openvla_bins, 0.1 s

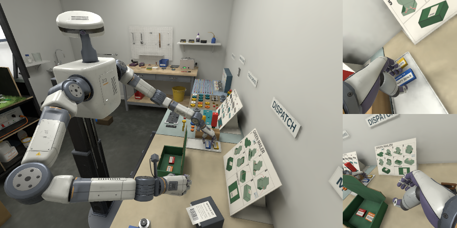R 35 283 741, 12 18 98, 99 8 -14, 36, tips 15 21 124, 21 73 125, 4 72 125, -13 73 122, -27 75 109. L 280 219 1249, -1 88 47, -98 -10 16, 43, tips 15 -18 125, 21 -75 126, 4 -75 125, -12 -77 121, -28 -78 110. Base. Camera 812, 1 -88 -47

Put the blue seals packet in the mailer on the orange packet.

128 128 128 128 128 128 97 128 128 128 128 128 128 128 128 128 128 128 128 128 128 128 128 130 129 128 128 128 115 128 128 128 128 128 128 128 128 128 128 128 128 128 128 128 128 128 128
